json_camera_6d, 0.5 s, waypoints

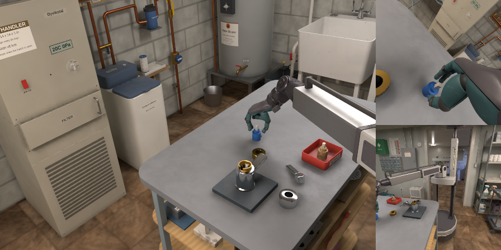R 282 14 1350, 9 85 52, -85 -21 49, 40, tips 15 19 122, 24 75 123, 7 74 123, -8 31 78, -18 32 70. Camera 1678, -9 -85 -53
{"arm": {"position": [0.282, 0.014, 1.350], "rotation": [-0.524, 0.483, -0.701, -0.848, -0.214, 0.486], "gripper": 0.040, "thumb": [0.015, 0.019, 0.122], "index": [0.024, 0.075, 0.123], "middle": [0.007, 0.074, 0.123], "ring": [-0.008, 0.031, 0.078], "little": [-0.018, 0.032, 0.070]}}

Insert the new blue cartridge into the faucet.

{"arm": {"position": [0.283, 0.028, 1.358], "rotation": [-0.523, 0.484, -0.701, -0.848, -0.213, 0.485], "gripper": 0.014, "thumb": [0.017, 0.040, 0.117], "index": [0.022, 0.062, 0.121], "middle": [0.006, 0.061, 0.120], "ring": [-0.008, 0.030, 0.074], "little": [-0.017, 0.032, 0.068]}}
